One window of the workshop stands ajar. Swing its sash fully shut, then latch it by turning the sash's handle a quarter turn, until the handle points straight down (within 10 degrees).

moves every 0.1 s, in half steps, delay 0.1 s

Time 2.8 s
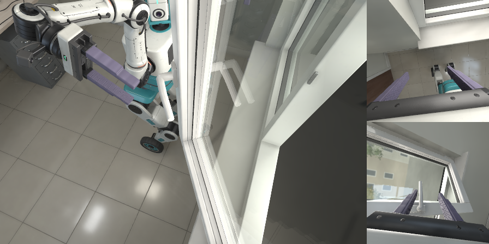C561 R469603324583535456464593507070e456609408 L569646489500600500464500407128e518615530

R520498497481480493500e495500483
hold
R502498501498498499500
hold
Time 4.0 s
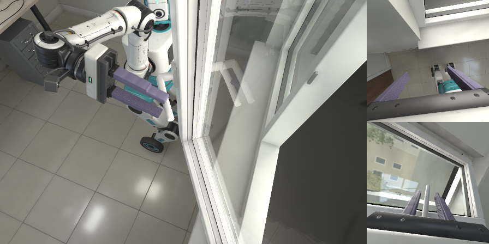C561 R487603314589528464467594491038e462610400 L569646489500600500464500407128e518615530

R540508484500500500500
R526506488
R510502495
hold
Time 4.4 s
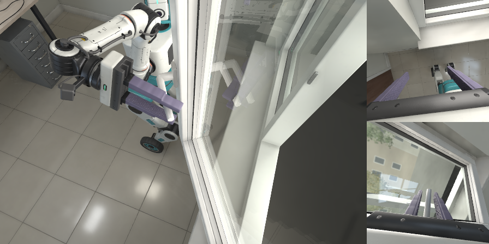C561 R494605311589528464467594492038e466611399 L570646489500600500464500407128e518615530

R499500502500500500462
hold
hold
hold
hold
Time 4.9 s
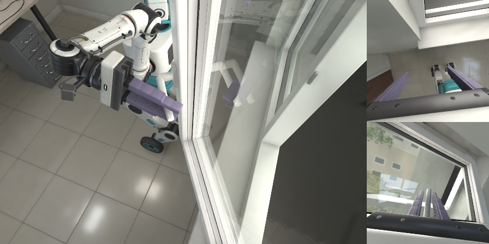C561 R494605311589528464467594492018e466611399 L569646489500600500464500407128e518615530

hold
hold
R513498505
R534498512504500499500
R565498521508498501500
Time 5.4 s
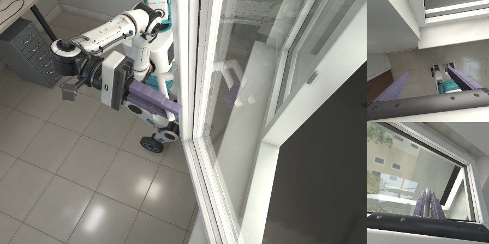C561 R495605311589528463467594492017e467612399 L569646489500600500464500407128e518615530

R592498528511496504500
R609498528513498505500
R613498523514498503500
R609498515515498499500
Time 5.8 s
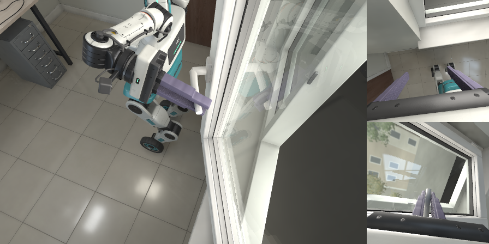C561 R514606316588532465465594498017e475614404 L569646489500600500464500407128e518615530

R607496508513498498500
R603496503513498498500
R601496497513498498500
R587496495512498496500
